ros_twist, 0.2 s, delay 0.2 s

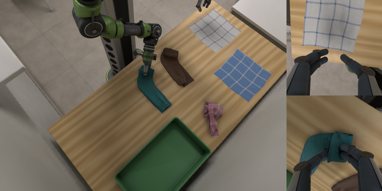R 217 -194 820, 8 -23 -97, -31 92 -25, 31, tips 0 -24 145, 12 23 147, -12 23 147. L 320 331 904, 21 2 -98, -28 -96 -8, 30, tips 0 24 145, 12 -23 146, -12 -23 146. Base. Camera 441 -624 1750, -16 29 -94, 86 51 1

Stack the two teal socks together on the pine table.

right_twist: {linear: {x: -0.011, y: 0.034, z: 0.044}, angular: {x: 0.00, y: 0.00, z: 0.00}}
right_gripper: {position: 0.032}
right_thumb: {thumb_x: 0.000, thumb_y: 0.000, thumb_z: 0.000}
right_index: {index_x: 0.000, index_y: 0.000, index_z: 0.000}
right_middle: {middle_x: 0.000, middle_y: 0.000, middle_z: 0.000}
left_twist: {linear: {x: 0.000, y: 0.000, z: 0.000}, angular: {x: 0.00, y: 0.00, z: 0.00}}
left_gripper: {position: 0.030}
left_thumb: {thumb_x: 0.000, thumb_y: 0.000, thumb_z: 0.000}
left_index: {index_x: 0.000, index_y: 0.000, index_z: 0.000}
left_middle: {middle_x: 0.000, middle_y: 0.000, middle_z: 0.000}
cmd_vel: {linear: {x: 0.000, y: 0.000}, angular: {z: 0.00}}
